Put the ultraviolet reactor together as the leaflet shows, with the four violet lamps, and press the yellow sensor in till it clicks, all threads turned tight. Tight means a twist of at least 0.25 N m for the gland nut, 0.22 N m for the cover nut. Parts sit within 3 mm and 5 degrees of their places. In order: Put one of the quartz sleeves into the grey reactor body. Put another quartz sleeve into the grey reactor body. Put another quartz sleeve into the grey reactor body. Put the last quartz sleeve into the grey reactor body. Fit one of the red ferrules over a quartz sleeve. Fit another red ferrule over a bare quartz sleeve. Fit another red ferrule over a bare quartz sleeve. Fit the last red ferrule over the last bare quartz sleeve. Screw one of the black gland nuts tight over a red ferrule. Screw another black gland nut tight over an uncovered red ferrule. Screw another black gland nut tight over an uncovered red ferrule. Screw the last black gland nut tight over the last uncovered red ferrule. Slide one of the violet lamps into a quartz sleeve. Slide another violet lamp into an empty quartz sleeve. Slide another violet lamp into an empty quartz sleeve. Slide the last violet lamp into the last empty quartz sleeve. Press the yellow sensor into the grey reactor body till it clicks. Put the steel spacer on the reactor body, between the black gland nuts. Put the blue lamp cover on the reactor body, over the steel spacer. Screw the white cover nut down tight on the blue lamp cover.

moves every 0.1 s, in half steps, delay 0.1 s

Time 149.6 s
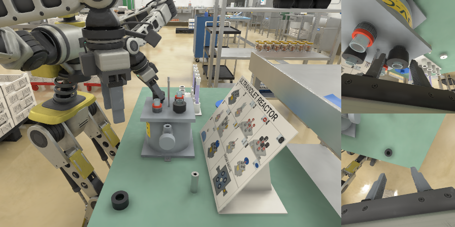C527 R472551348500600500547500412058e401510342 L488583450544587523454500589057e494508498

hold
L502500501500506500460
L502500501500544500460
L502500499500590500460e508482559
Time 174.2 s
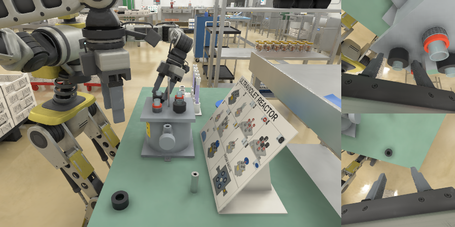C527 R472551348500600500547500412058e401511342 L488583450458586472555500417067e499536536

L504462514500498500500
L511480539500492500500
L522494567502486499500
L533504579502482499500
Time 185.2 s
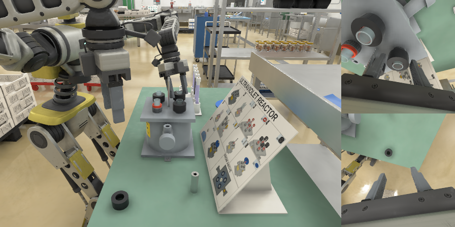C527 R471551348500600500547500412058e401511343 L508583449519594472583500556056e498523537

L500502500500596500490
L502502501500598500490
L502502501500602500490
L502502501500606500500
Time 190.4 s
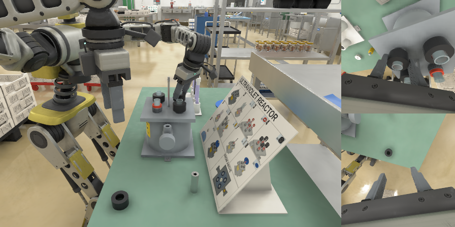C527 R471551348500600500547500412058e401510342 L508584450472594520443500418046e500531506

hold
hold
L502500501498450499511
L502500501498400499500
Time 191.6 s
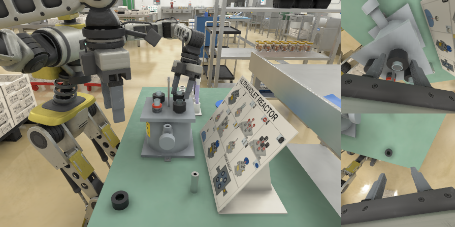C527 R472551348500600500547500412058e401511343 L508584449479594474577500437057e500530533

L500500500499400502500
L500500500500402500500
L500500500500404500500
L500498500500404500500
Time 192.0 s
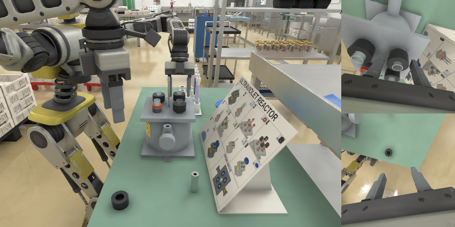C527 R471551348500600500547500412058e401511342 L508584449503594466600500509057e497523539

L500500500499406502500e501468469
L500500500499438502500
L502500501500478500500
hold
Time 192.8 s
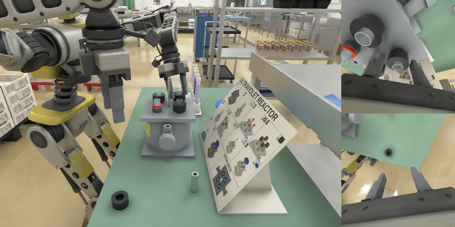C527 R471551348500600500547500412058e401511342 L508584449519594472583500556047e497518536

L500502500500594500490
L500502500500594500490
L501502502500596500490
L501502502500600500500
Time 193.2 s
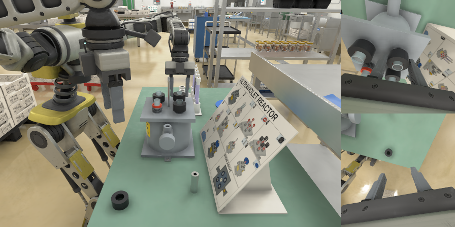C527 R471551348500600500547500412058e401511342 L508584449496594466599500488047e498525539

L501502502500606500500
L502502501501612498500
L502502501501616498500
L502502501501616498500
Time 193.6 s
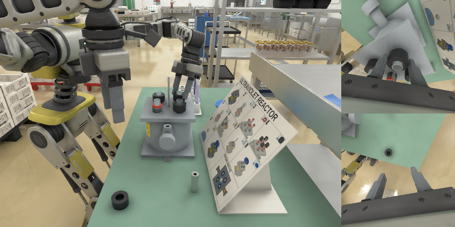C527 R471551348500600500547500412058e401511342 L508584449475594476569500427047e500530529

L502502501501616498500
L502502501501616498500
L502502501499616498500
L502502501499614498500e492484443
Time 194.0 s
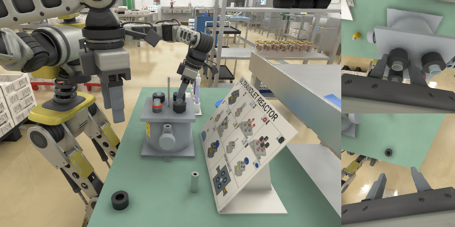C527 R471551348500600500547500412058e401511343 L508584449466594508476500403047e501532512

L502502501500576500500
L502500501500530500500
hold
hold
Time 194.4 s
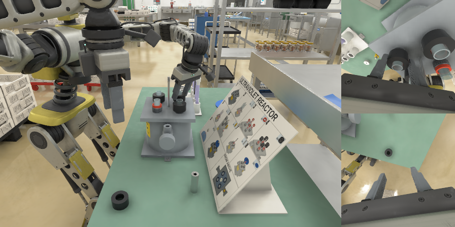C527 R471551348500600500547500412058e401511343 L508584450476594525428500430047e499530505

L502500501500450500510
L502500501500400500500
L500500500500384500500
L498500499500384500500
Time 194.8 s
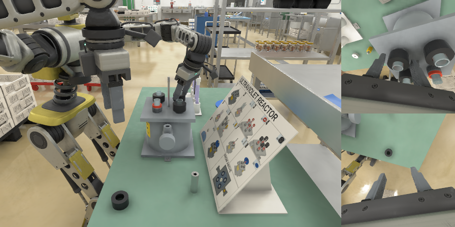C527 R472551348500600500547500412058e401511343 L508584450469594515457500410057e500531509

L498500499500384500500
L500500500500384500500
L501500498500384500500
L502500501500386500500e490484568
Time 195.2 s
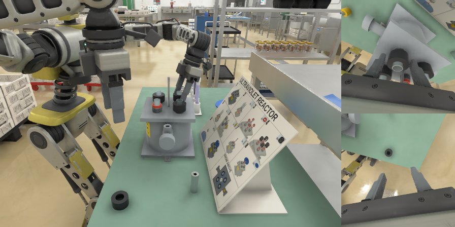C527 R472551348500600500547500412058e401511343 L508584450469594485543500410057e501532525

L500500500500390500500
L500500500500396500500e487466542
L500500500499400502500
L500498500499404502500e492464514
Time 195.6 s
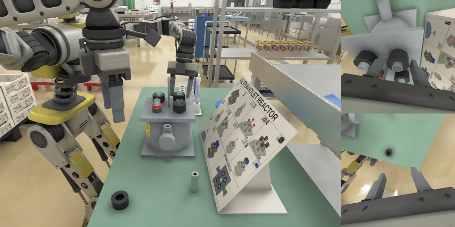C527 R471551348500600500547500412058e401511342 L508584450491594468596500471057e498526538

L500500500500406500500
L501500498500408500500
L500500500500408500500
L500498500500434500500
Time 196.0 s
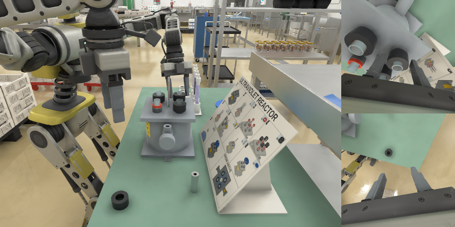C527 R471551348500600500547500412058e401511342 L508584449514594469591500541057e497519537

L500500500500472500500
hold
hold
L500500500499540502460
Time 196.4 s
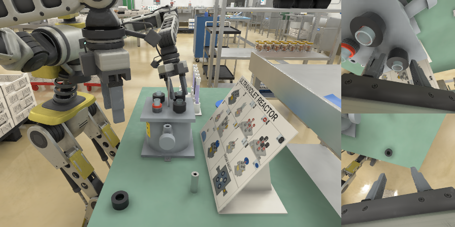C527 R472551348500600500547500412058e401511342 L508584449523594475575500566057e498517534

L500500500499580502460e496516528
L499500502500592500460
L499500502500592500490
L499500502500594500490
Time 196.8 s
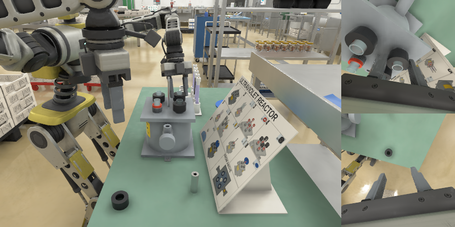C527 R471551348500600500547500412058e401511343 L508584449511594468594500533047e497520538

L502500501500596500490
L501500502500600500500
L501500502500604500500
L501502502500612500500
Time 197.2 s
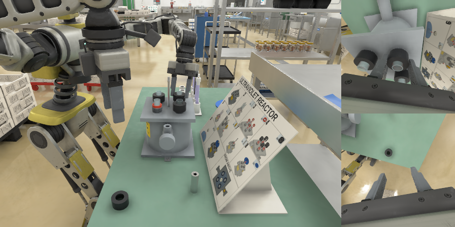C527 R471551348500600500547500412058e401511343 L508584449484594470589500454047e499527536

L502502501500616500500
L502502501501616498500
L502502501499616498500
L502502501498616499500
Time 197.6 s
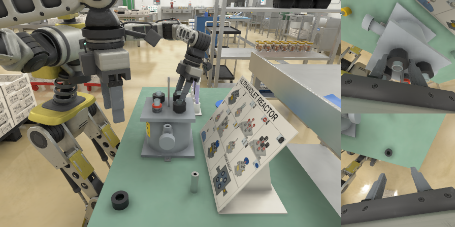C527 R471551348500600500547500412058e401511343 L508584449466594493522500402047e501531521

L502502501499616498500
L502502501499614498500e492486443
L502500501500580500500
L502500501500534500500
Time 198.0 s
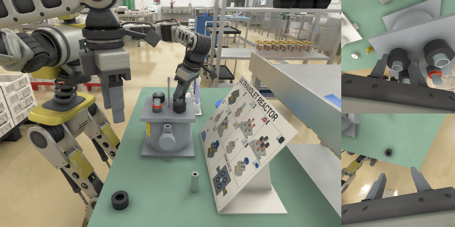C527 R471551348500600500547500412058e401511343 L508584450473594521439500421047e500530506

hold
hold
L502500501498450499510
L502500501498402499500
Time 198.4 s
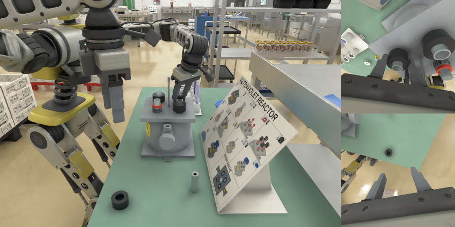C527 R471551348500600500547500412058e401511343 L508584450476594525428500431047e499530505

L500500500500384500500
L499500498500384500500
L498500499500384500500
L500500500499384502500e497494579
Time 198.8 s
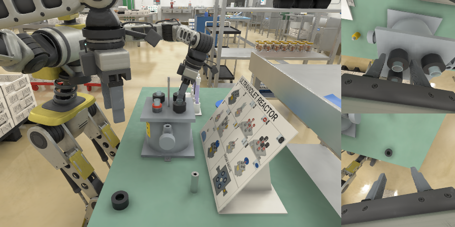C527 R472551348500600500547500412058e401511343 L508584449466594500500500400057e501531517

L500500500498384501500
L500500500500384500500
L500500500500390500500
L500498500500396500500e487462536
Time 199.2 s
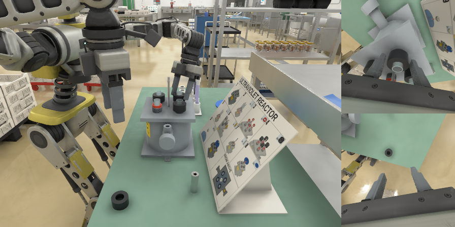C527 R471551348500600500547500412058e401511342 L508585450479594474577500437057e500530533

L500500500499402502500
L500500500499404502500
L500500500499406502500
L500498500500408500500
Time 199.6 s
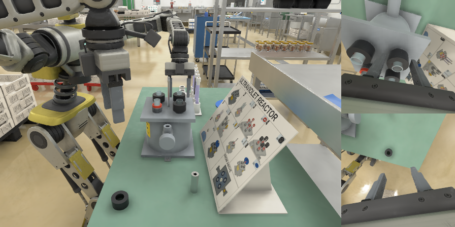C527 R471551348500600500547500412058e401511343 L508585450503594466600500508057e497522539

L500500500500408500500e501466469
L500500500500434500500
L500500500500472500500
hold
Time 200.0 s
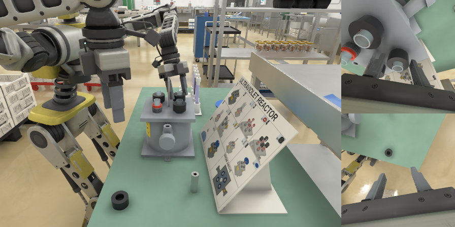C527 R471551348500600500547500412058e401511342 L508584449522594474577500564057e497516534

hold
L500500500500540500460
L500500500500578500460
L502500501499592502460
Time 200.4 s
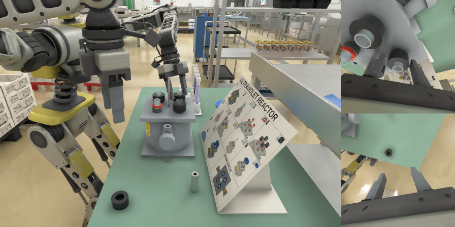C527 R471551348500600500547500412058e401511342 L508585449522594474578500563057e497517535

L500500500499592502490
L500500500500592500490
L500500500500596500490
L500500500500600500500
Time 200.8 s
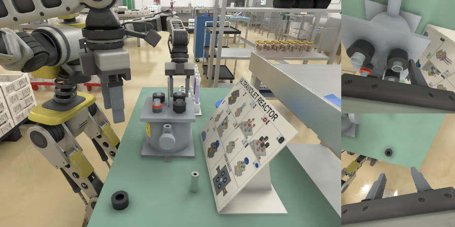C527 R472551348500600500547500412058e401511342 L508585449497594466600500490047e498523539

L500500500500606500500
L500500500500612500500
L500500500500616500500
L500500500500616500500
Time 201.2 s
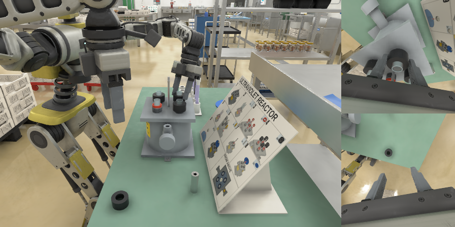C527 R472551348500600500547500412058e401511342 L508585449473594479562500421047e500529530

L500500500501616498500
L500502500501616498500
L499502502501616498500
L500502500501614498500e491490445
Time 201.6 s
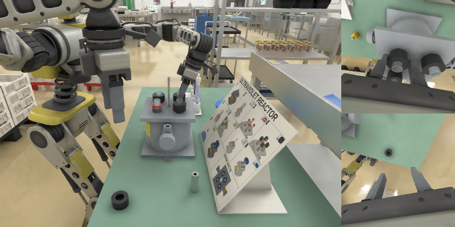C527 R472551348500600500547500412058e401511342 L508585449466594507478500402047e501531513

L502500501500582500500
L502500501500534500500
hold
hold
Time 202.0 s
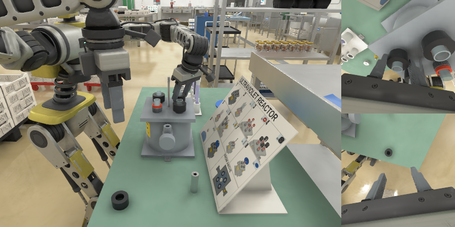C527 R471551348500600500547500412058e401510342 L508585449476594524428500431047e500530505

L499500502500452500510
L499500502500402500500
L500500500500384500500e507502561
L500500500500384500500
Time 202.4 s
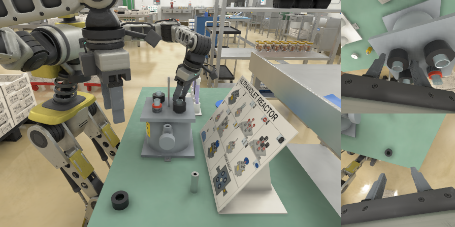C527 R472551348500600500547500412058e401510342 L508585450469594515457500410057e500531509

L500500500500384500500
L500500500500384500500
L500500500500384500500
L502500501500386500500e489478566
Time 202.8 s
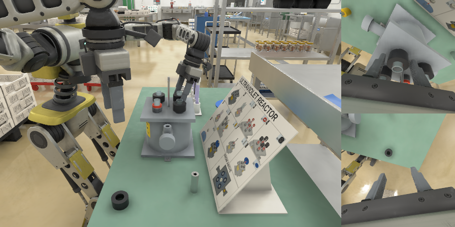C527 R472551348500600500547500412058e401511343 L508585450470594485543500410057e501531526

L500500500499390502500
L500498500499396502500e487468542
L500498500500402500500
L500500500500404500500
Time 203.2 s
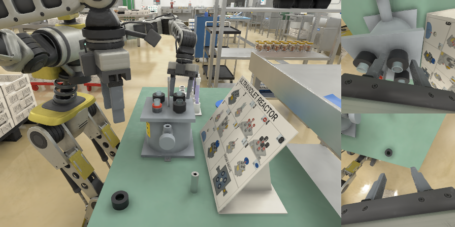C527 R472551348500600500547500412058e401511343 L508585450490594467596500472057e498525538

L500502500499418502500e494470498
L500500500498454501500
L500498500500486500500
hold
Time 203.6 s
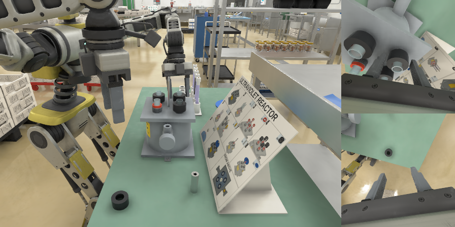C527 R471551348500600500547500412058e401511343 L508585450509594467596500527057e497519538

hold
L500502500500540500460
L500502500500580500460
L502502501500594500460
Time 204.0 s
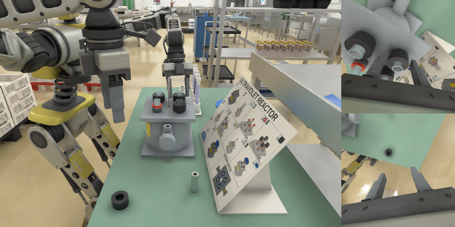C527 R471551348500600500547500412058e401511343 L508585449506594466599500516057e497520539

L500500500500600500490
L500500500500604500490
L500500500500608500490
L500500500500612500500
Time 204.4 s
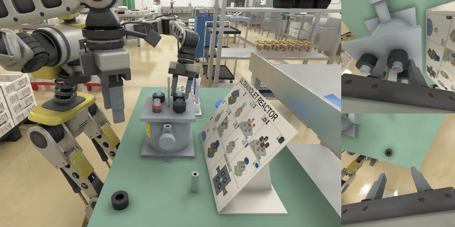C527 R472551348500600500547500412058e401511343 L508585449481594472583500444046e499527534

L500500500500614500500
L500500500500614500500
L500500500501612498500
L500500500501612498500
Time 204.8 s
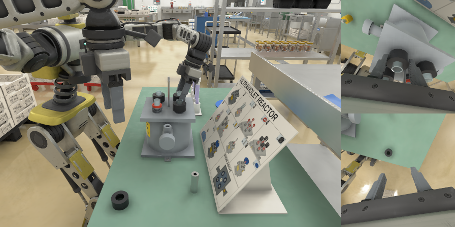C527 R472551348500600500547500412058e401511343 L508585449466594496511500401046e501531519

L499500502500616500500e492488435
L499500502500598500500
L499500502501552498460
L499500502500518500490
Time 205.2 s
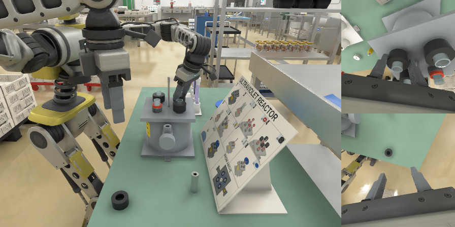C527 R471551348500600500547500412058e401511343 L508585449473594521439500421047e500530506

L500500500500506500490
L499500502500502500490
hold
hold
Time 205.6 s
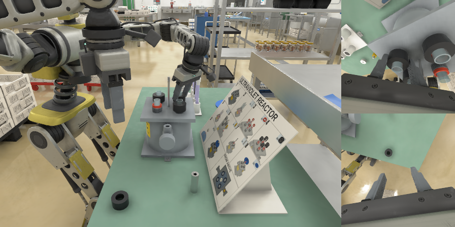C527 R472551348500600500547500412058e401511343 L508585449474594523433500426046e500529505

hold
L499500502500510500500
L499500502500516500500
L499500502500512500500
hold
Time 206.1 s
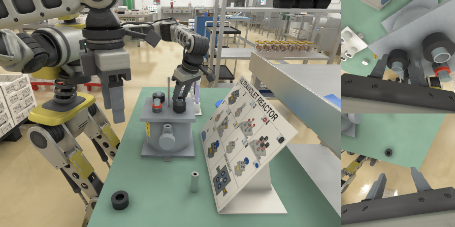C527 R472551348500600500547500412058e401511343 L508585449476594524430500429046e500529505

hold
R500500500500500500509 L499500502500506500512
hold
hold
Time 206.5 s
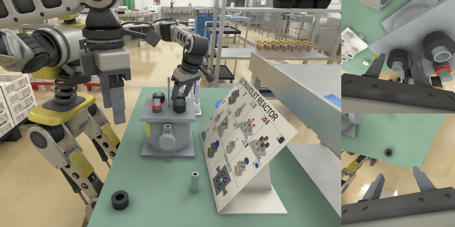C527 R472551348500600500547500412067e401511343 L508585450476594524429500430058e499529505

R500500500
R499510504501494498500 L500484500
R497528510501482496500 L500458500
R495558515504464495500 L501446504498498499500
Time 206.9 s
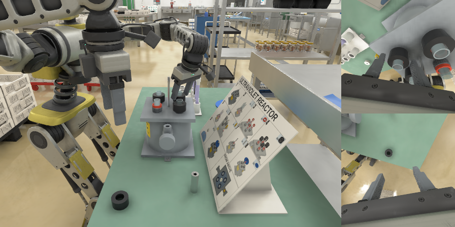C527 R471553349501600501550500414067e401512342 L508582450476594525428500431058e499529505

R494588521509440492500 L502450515497496497500e499460523
R493602525511422491500 L506452542495488494500e500452556
R491600524514416489500 L511448574491476489500e499456602
R491594524515414492500 L516444599486464483500
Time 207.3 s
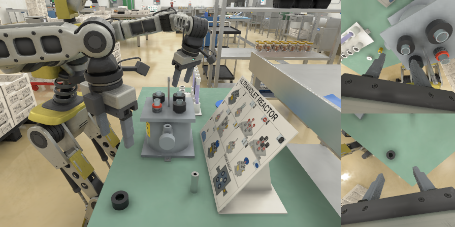C527 R470573353504600509585501447067e397520340 L509571456478596520433500426058e499520511

R491590524516412494500 L518442608483458478500
R487590523518412497500 L519444612484458476500
R487592521516412501500 L519444612488460476500
R485598521516414503500 L516450599493466481500
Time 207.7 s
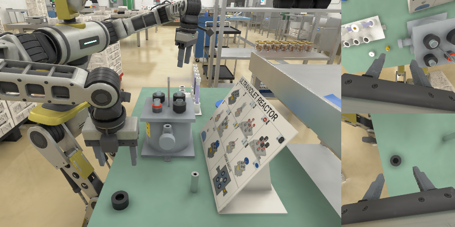C527 R467593359497597522599501512067e397526339 L513558480492600503458500409058e495514542

R486604519515416505500 L515464575497478489500e464494566
R488596513513430506500 L509478547500490494500e476494539
R492576506507452504500 L504490520501496498500
R495546503504474501500 L501498504
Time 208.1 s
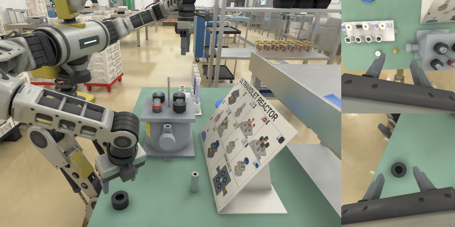C527 R465612362480595526580500560067e410531340 L515551494500600500471500404058e487513558

R500518500 L500500500500500500500
R500502500
hold
hold
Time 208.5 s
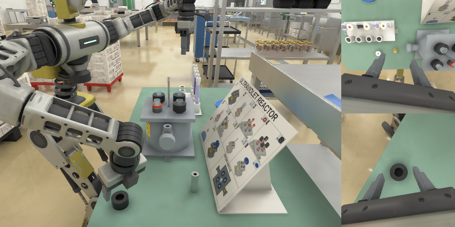C527 R464618363477594525572500569067e414533341 L515551494500600500472500404058e486513558

R501520498
R501540498
R500544500
R500536500
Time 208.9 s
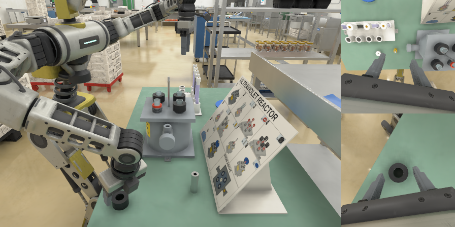C527 R464623362477594525573500569067e415535341 L515551494500600500472500404058e486513558

R500522500
hold
hold
hold
R500500500500500500460
